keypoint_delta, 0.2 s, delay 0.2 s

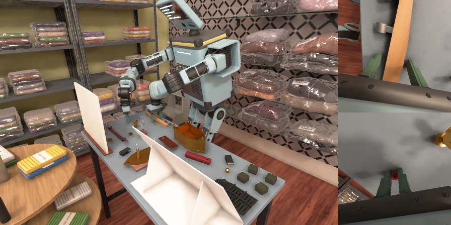R -310 596 1222, -1 100 1, 24 1 -97, 16. L -104 597 1225, 0 100 0, -81 0 -59, 58. Base. Camera 609, -1 40 91, 100 3 0

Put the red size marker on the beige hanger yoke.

R500500500504500484496499515 L500500500530500522471500478
